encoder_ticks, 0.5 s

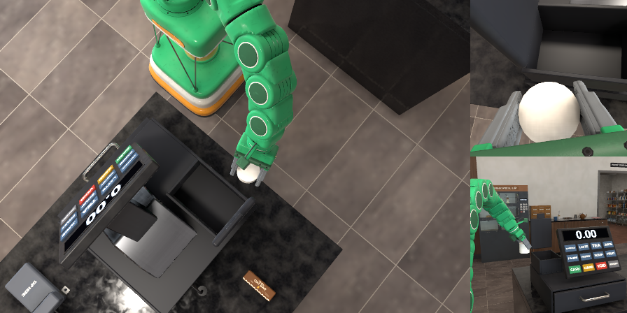R joints -71 9 0 20 -34 19 -112, 411 609 263, 55 17 -82, 29 -96 0, 61. Camera 512 654 1346, -11 -9 -99, -65 76 0
1237,2145,2053,2274,1659,2266,775,61

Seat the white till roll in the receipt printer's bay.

1316,2158,2067,2255,1637,2284,788,45
